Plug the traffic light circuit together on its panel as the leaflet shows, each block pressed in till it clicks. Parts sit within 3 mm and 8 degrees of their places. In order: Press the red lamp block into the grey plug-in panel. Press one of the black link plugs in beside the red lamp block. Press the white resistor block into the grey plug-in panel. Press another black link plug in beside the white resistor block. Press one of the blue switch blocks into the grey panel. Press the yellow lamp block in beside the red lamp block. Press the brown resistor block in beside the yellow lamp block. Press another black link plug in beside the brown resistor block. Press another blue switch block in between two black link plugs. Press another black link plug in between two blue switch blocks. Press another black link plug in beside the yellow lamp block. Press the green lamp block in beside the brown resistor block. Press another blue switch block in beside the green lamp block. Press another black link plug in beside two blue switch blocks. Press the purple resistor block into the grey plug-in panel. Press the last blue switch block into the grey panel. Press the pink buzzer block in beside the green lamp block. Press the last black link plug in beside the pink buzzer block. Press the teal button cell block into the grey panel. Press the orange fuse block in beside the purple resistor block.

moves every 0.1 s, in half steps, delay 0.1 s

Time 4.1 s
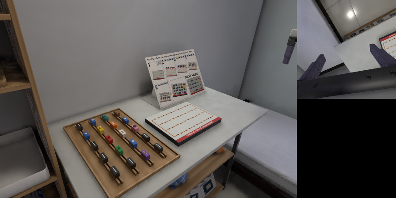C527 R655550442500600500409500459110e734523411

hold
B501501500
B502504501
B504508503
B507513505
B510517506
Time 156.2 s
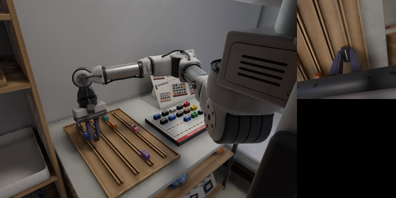C527 R453611389512598485421500439017e534548420

R569476533498538501500
R572486534500538500500
R572490534499538498500
R571490533499538498500
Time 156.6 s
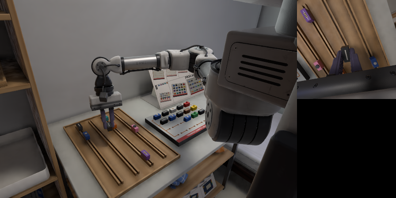C527 R464605395508598482409499458017e552544421

R572492534500538500500
R572492534500538500500
R572494534500538500500
R570494535499538498500
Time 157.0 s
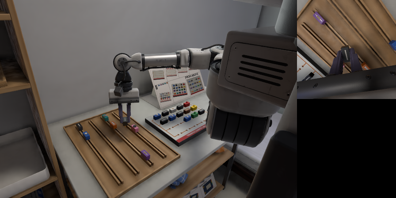C527 R481603403502598480401500487017e570543418

R570496535499538498500
R572498534500538500500
R572498534500538500500
R572498536500538500500
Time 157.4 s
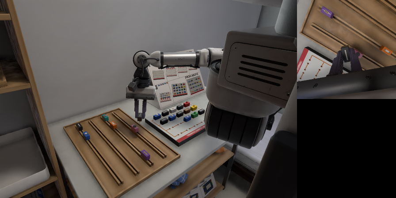C527 R496602410497598480401500514017e588542411

R572500536499538498500
R572504536499538498500
R572504534500538500500
R572506536500538500500
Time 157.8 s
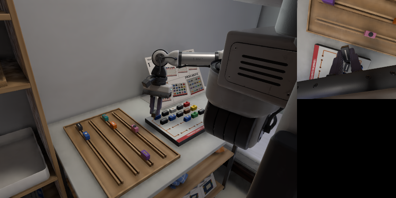C527 R510602417492598481409500541017e602541402

R572506536500538500500
R572508536499538498500
R572512536500538500500
R572520534502534499500
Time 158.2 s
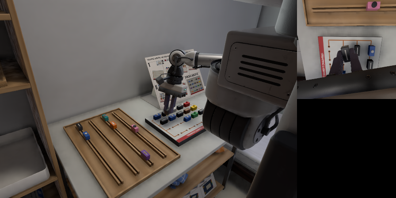C527 R525603425487598484423500564017e613542392

R560540529502526499500
R543558521499516498500
R524558512
R509544504
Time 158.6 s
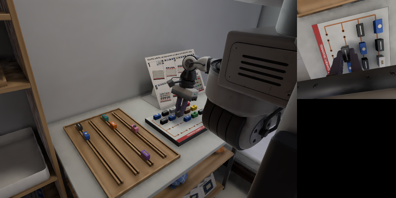C527 R538611431485598487437500577017e620545385

R502522499502500499500
R500508500
hold
hold
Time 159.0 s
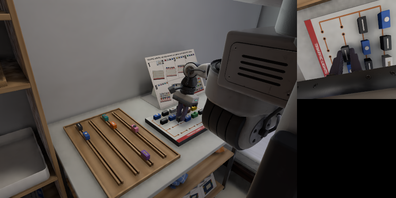C527 R539617431485598488437500578017e620548385

hold
R498504501
R500510500
R500512500
R500512500
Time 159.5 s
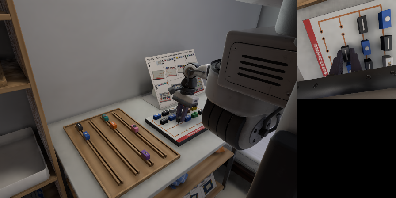C527 R539618431485598487437500578017e620549385

R500512500e502514499
R500512500
R500512500
R500512500
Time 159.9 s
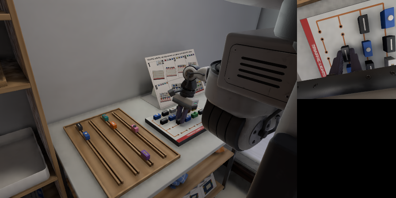C527 R539620431485598487437500578017e620551385

R500512500
R500512500
R500510500
hold
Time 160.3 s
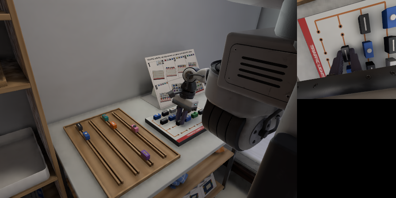C527 R539622431485598488437500578017e620552385

hold
R500502500
hold
hold
hold
R500500500
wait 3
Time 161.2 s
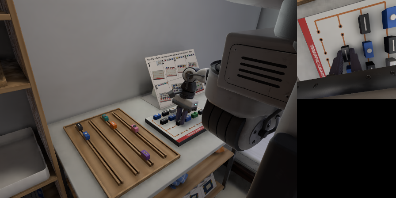C527 R539622431485598488437500578017e620552385

R500500500500500500515
hold
hold
hold
R500498500
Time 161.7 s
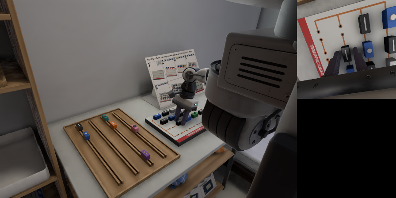C527 R539622431485598488437500578032e620552385

R500482500
R499460498
R491444488500492500500
R482438474500482500500
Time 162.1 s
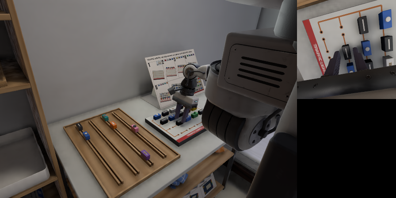C527 R539616431485598488437500578032e620550385

R474450466498472501500
R473468462498466501500
R471486460500462500500
R472494460500462500500
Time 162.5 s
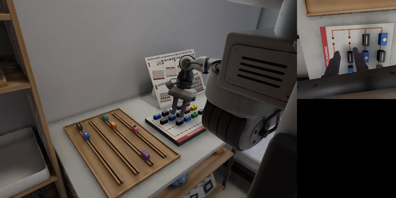C527 R534608425487598485425500566032e619545386

R472496458500462500500
R471498460498462501500
R471498460500462500500
R470498458501462502500
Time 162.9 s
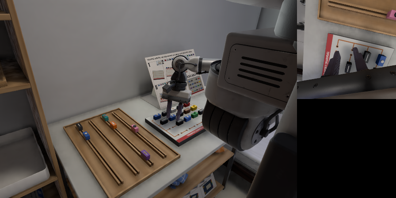C527 R528607415493598481408501540032e616544390

R472500458500462500500
R472500460498462501500
R472502460498462501500
R471502460500460500500
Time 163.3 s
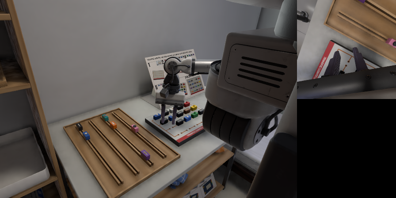C527 R522607407497598480401500513032e611544394

R471502460500460500500
R471502460500462500500
R472504460500462500500
R472504460500462500500
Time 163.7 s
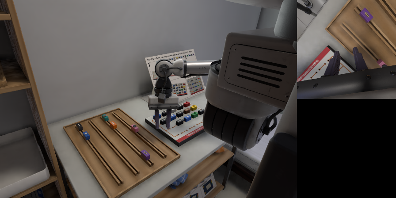C527 R516607399503598480401500486032e605545400

R472506460500462500500
R471508460500462500500
R471508460498462501500
R471508460498462501500
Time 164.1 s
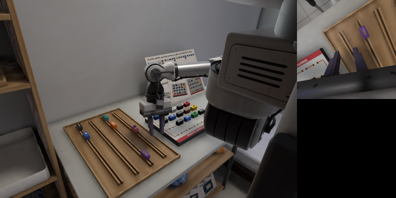C527 R510609391509598482409501459032e597545406

R467512455501464502500
R462520450501468502500
R467528453500478500500
R476536465
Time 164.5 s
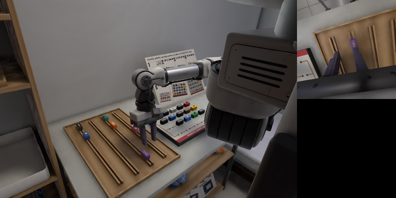C527 R503612381512598484421500438032e585547413

R487528483
hold
hold
R500500500
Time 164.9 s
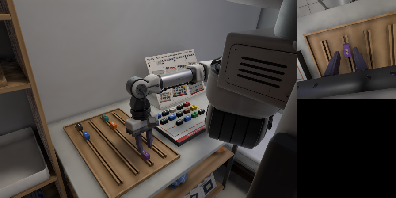C527 R501616378513598485423500437032e579550416

hold
R500512500
R500524500
R500530500
R500526500
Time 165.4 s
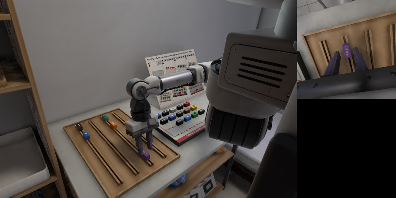C527 R501619378513598485423500437032e579551416

R502520499
R500512500
R500506500
hold
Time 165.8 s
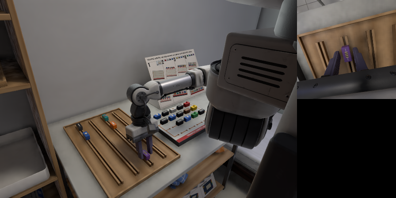C527 R501623378513598485423500437032e578553416

hold
R500500500500500500468
hold
hold
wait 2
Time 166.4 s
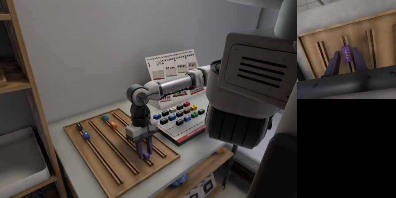C527 R501623378513598485423500437028e578553416

hold
R500498500
R500480500e502496499
R500458500
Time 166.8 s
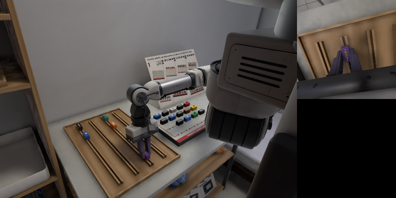C527 R501623378513598485423500437017e578553416

R504440507500508500500
R511432516500520500500
R515440523500530500500
R518458528500536500500
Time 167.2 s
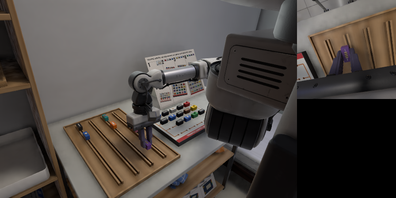C527 R502610380511598484417500444017e581548414

R520474534498538501500
R522482535498538501500
R525488537499538498500
R525492539499540498500
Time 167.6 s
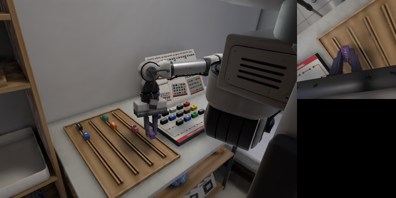C527 R506605387506598481405499468017e591545409

R523494539500540500500
R525494539500538500500
R525494539502538499500
R526496541502538499500
